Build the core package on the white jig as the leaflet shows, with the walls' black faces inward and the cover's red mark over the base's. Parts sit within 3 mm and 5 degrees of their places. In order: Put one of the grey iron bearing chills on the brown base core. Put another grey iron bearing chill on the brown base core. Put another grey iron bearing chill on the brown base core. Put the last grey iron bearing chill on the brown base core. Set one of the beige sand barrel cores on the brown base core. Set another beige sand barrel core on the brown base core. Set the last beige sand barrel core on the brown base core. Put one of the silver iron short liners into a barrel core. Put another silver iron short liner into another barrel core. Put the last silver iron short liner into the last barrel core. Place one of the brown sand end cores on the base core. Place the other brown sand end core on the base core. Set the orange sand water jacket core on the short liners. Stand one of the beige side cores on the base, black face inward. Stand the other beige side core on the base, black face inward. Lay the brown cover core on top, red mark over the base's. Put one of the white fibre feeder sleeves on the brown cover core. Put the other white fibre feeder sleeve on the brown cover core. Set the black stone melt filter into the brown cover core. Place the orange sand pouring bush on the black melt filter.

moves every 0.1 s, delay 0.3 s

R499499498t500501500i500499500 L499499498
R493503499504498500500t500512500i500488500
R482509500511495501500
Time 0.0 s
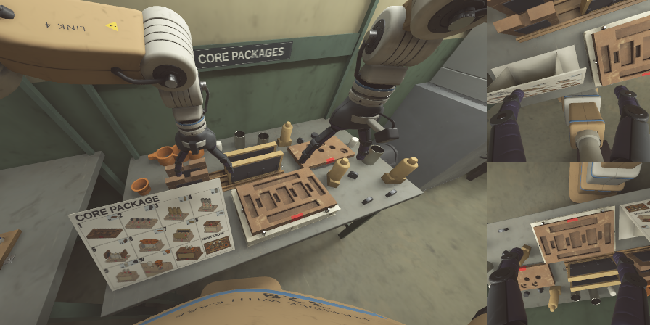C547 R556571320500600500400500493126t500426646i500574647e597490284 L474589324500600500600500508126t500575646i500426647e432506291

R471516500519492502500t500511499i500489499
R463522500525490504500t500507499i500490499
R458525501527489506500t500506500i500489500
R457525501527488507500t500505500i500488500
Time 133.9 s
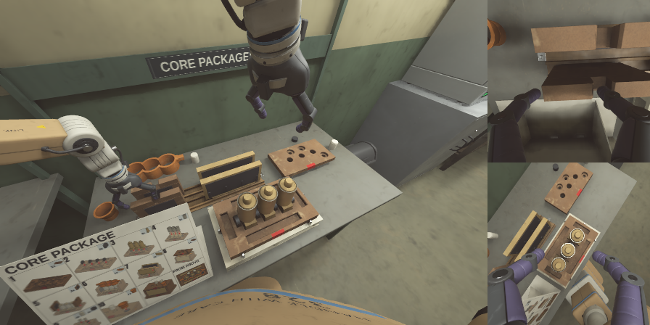C547 R521546323526590535581499441069t500457646i500542647e549475266 L407634325501600499592500539082t500549646i500451647e388534284

Lt500498500i500505500
L501498499t500495500i500499500
Lt500494500i500508499
Lt500482498i500527495
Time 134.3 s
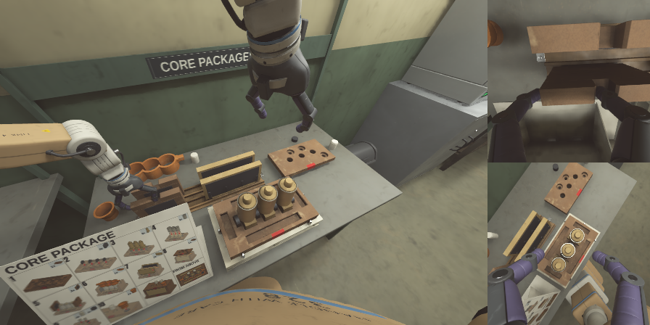C547 R521546323526590535581500441069t500457646i500542647e549475266 L407636325501600500592499539073t500545646i500456647e388535285

Lt500472494i500544488
Lt500468492i500547485
Lt500466491i500548484
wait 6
L501496499
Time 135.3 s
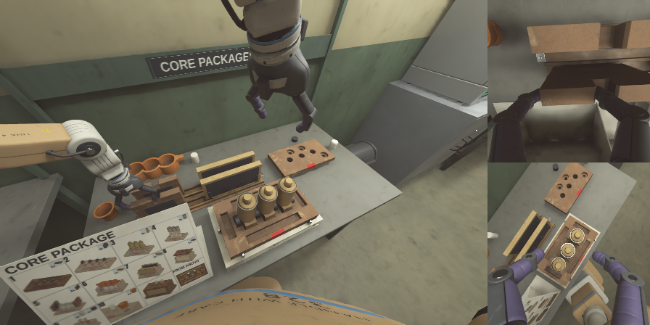C547 R521546323526590535581499441069t500457646i500542647e549475266 L407636325501600500592499539067t500542646i500458646e388535285

L501493499
L501485499
L502475499
L505463501
L506452502
L510445504501498499500
L515445507501496499500
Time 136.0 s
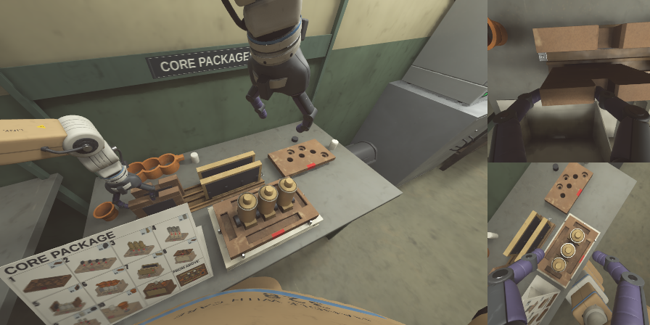C547 R521546323526590534581499441069t500457646i500542647e549475266 L407632325500600499592500539067t500542646i500458646e388532284

L523448512500493499500
L529454515500489499500e526479511
L536463519500485499500e535479514
L541470521501481499500e540485516
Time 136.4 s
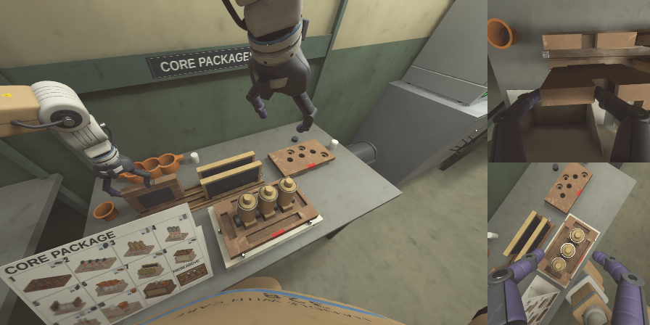C547 R521546323526590535581499441069t500457646i500542647e549475266 L411613327499600500591501542067t500542646i500458646e389522283

L546478523501478499500e548490518
L549485522501477498500e550496517
L551489519501477499500e550502514
L551492513501477499500e547505510
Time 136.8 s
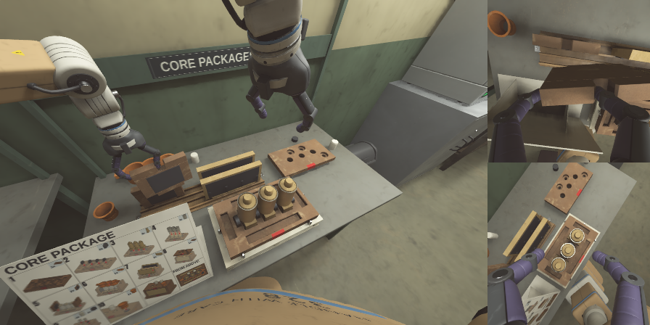C547 R521546323526590535581499441069t500457646i500542647e549475266 L424598335499600499580501560067t500542646i500458646e403513288

L553494503502477499500e541503506
L552494494502477499500e533500502
L548493483502478499500e522496500
L546493474502478499500e512492497
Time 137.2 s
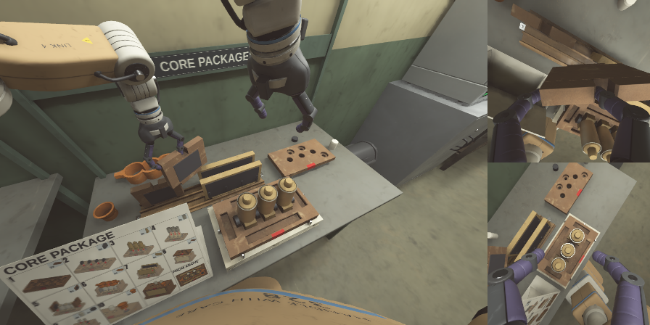C547 R521546323526590535581499441069t500457646i500542647e548475265 L444595343499600498556502583067t500542646i500458646e424513294

L541494465501477499500e505489496
L537495459501476499500e501489495
L533495455501476499500e500488495
L530497453501477499500e501493497
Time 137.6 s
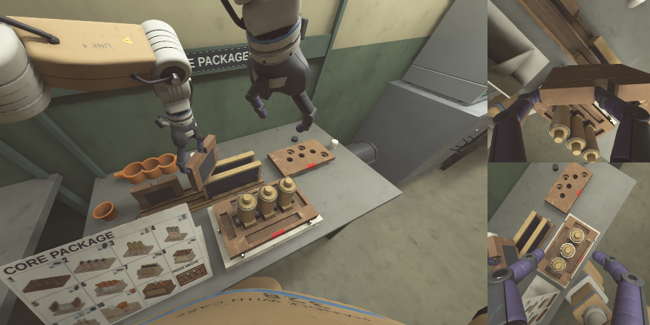C547 R521546323526590535581499441069t500457646i500542647e548475265 L463594339499600499530501595067t500542646i500458646e434512294

L528500453501478499500e504498499
L526506453500479499500e509500499
L523514458500481500500e513505501
L520520463500484500500e515512504
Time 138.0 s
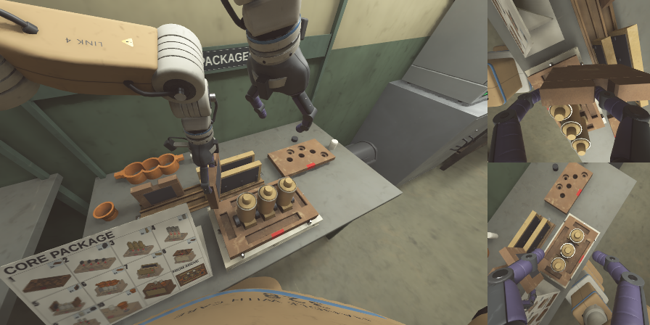C547 R521546323526590535581500441069t500457646i500542647e548475266 L479594320500600500492500600067t500542646i500458646e435508292

L515524472501490500500e514518506
L510524481501494500500e512517505
L506518489e508514504
L503510494e505508502
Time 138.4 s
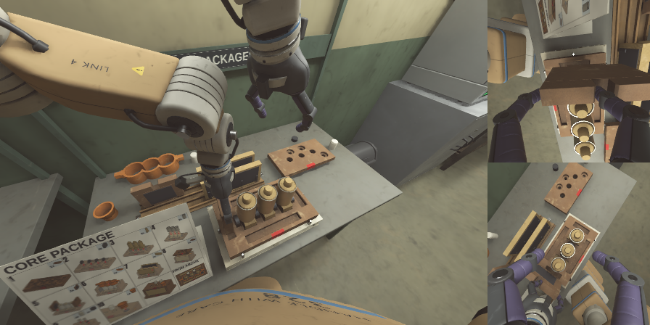C547 R521546323526590535581500441069t500457646i500542647e548475266 L489600302500600499465501594067t500542646i500458646e439510293

L501503497e503502500
Le501498499
hold
hold
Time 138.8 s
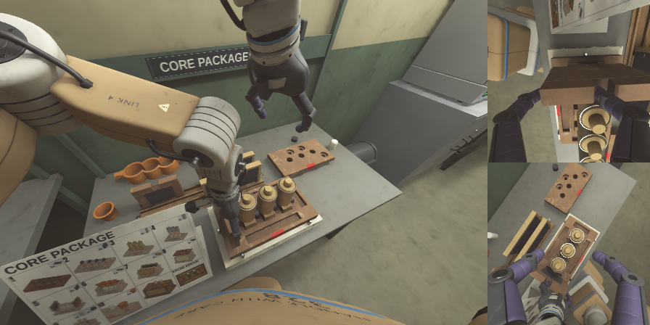C547 R521546323526590534581500441069t500457646i500542647e548476266 L492610297500600499460501592067t500542646i500458646e443517295

hold
hold
L499496500
hold
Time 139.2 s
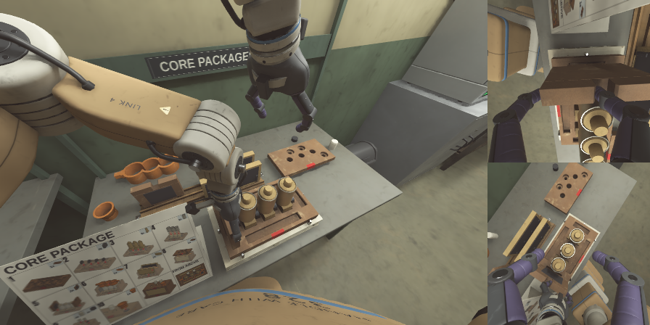C547 R521546323526590535581500441069t500457646i500542647e548475266 L492610297501600499461501592067t500542646i500458646e443517295

hold
hold
L500498499
L500500499502500501500
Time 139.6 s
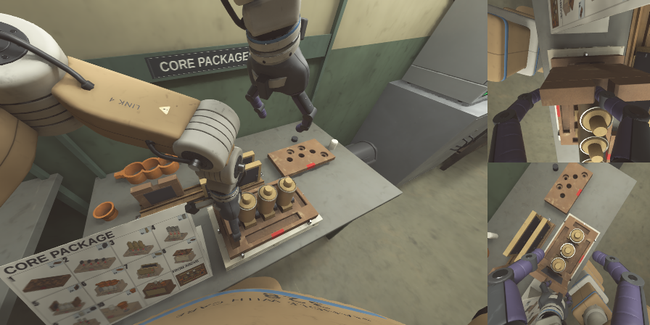C547 R521546323526590535581500441069t500457646i500542647e548475266 L492610297501600499461501592067t500542646i500458646e443517295

L500503499503500502500
L501505500504500502500
L501507499504500502500
L500507499
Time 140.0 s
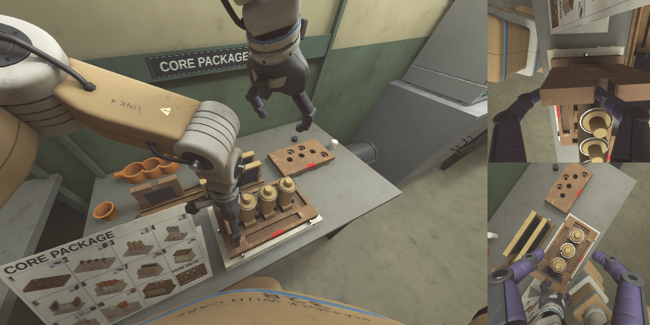C547 R521546323526590535581500441069t500457646i500542647e548475266 L491611297500600499461501592067t500542646i500458646e443517295

L500506499
L500504499
L500501499
L500499499
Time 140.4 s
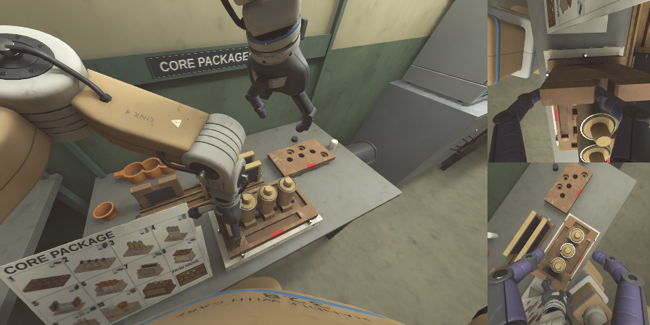C547 R521546323526590535581500441069t500457646i500542647e548475266 L491615297498600502461498592067t500542646i500458646e445520295

L500498499502500501500
hold
hold
R500499499 L500500499501500501500t500483497i500526496
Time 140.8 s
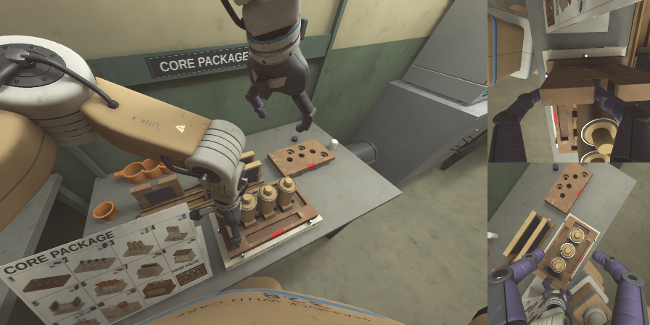C547 R521546323526590535581500441069t500457646i500542647e548475266 L492618297499600502461498592067t500541646i500458646e446522296

Lt500501500i500501500
L499500499t500502500i500498500
Lt500504500i500496500
Lt500506500i500495500
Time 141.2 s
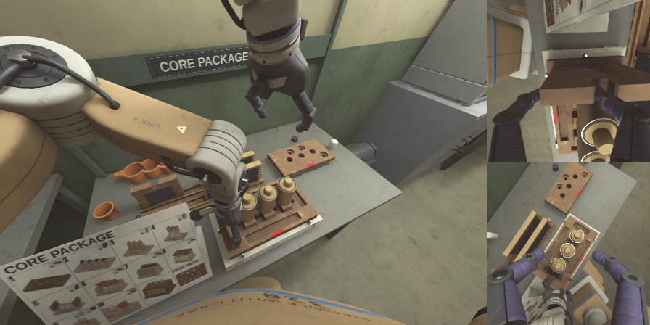C547 R521546323526590535581500441069t500457646i500542647e548475266 L492618297498600502461497592067t500542646i500458646e446522296

hold
Lt500503500i500498500
hold
Li500501500
